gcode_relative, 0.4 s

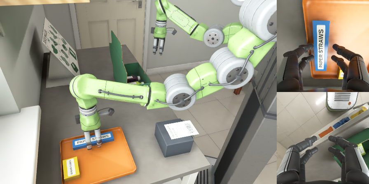R 431 -285 1010, 0 0 -100, -3 100 0, 30, tips 19 -23 147, 18 23 146, -18 23 147, -18 -23 147. L 565 347 888, 0 0 -100, -56 83 0, 51, tips 19 33 146, 18 -33 146, -18 -33 147, -18 33 146. Base. Camera 276 806 1506, 19 -78 -59, -96 -26 3

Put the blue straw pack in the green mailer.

T1 G91 G1 X0.0 Y0.0 Z0.0 A0.0 B0.0 C0.0 S29.9
T2 G91 G1 X-5.6 Y8.6 Z-1.6
